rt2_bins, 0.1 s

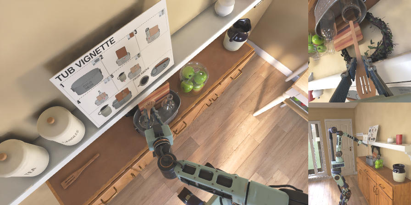R 587 39 349, 77 -40 -50, 48 88 3, 23. Base. Camera 383 212 1154, 26 -25 -93, -70 -72 0

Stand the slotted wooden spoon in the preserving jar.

0 128 128 124 128 128 128 255 128 128 128
